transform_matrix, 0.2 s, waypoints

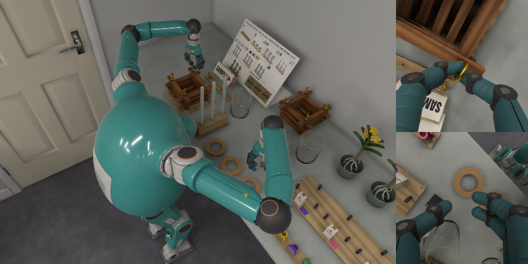R 305 -312 206, -1 -1 -100, -70 71 0, 25, tips 0 -22 146, 12 21 147, -12 20 146. L 444 396 138, -1 0 -100, -44 90 0, 2, tips 0 1 143, 12 -6 143, -12 -31 146. Base. Camera -233 -705 1178, 34 53 -78, 85 -53 1
right matrix: -0.713 -0.702 -0.006 0.305 -0.701 0.713 -0.010 -0.312 0.011 -0.003 -1.000 0.206; gripper: 0.025; thumb: 0.000 -0.022 0.146; index: 0.012 0.021 0.147; middle: -0.012 0.020 0.146
left matrix: -0.898 -0.441 -0.011 0.444 -0.441 0.898 0.000 0.396 0.010 0.005 -1.000 0.138; gripper: 0.002; thumb: 0.000 0.001 0.143; index: 0.012 -0.006 0.143; middle: -0.012 -0.031 0.146
base: 0.000 0.000 0.000

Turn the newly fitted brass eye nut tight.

right matrix: -0.713 -0.701 -0.006 0.305 -0.701 0.713 -0.010 -0.313 0.011 -0.003 -1.000 0.206; thumb: 0.000 -0.021 0.146; middle: -0.012 0.021 0.146
left matrix: -0.899 -0.439 -0.009 0.446 -0.439 0.899 -0.003 0.394 0.009 0.002 -1.000 0.138; gripper: 0.000; thumb: 0.000 -0.006 0.137; index: 0.012 0.003 0.139
